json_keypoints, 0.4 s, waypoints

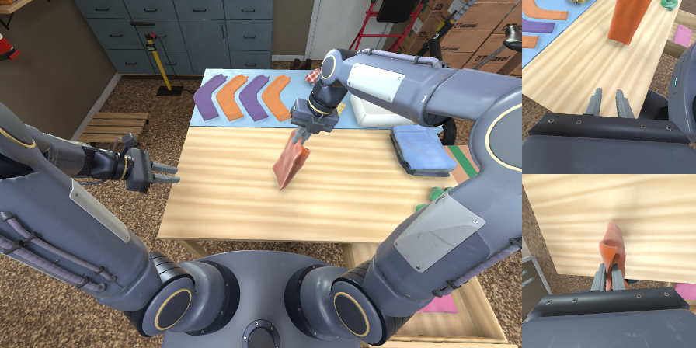R 453 -93 1075, 0 26 -97, 0 -97 -26, 10. L 362 272 1009, 30 -64 -71, -91 -42 0, 25. Base. Camera 42 3 1528, 54 2 -84, 3 -100 0
{"right": {"points": [452.4, -124.3, 1190.5, 452.8, -79.0, 1078.4, 452.7, -107.6, 1070.7]}, "left": {"points": [326.7, 349.1, 1093.9, 341.8, 262.5, 1009.1, 382.9, 281.6, 1009.1]}, "base": [0.0, 0.0, 0.000]}

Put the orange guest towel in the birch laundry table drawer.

{"right": {"points": [381.5, -258.4, 1212.6, 381.1, -213.9, 1100.4, 381.1, -238.2, 1093.6]}, "left": {"points": [326.6, 348.9, 1094.0, 341.7, 262.3, 1009.2, 382.8, 281.3, 1009.2]}, "base": [0.1, 0.0, 0.000]}
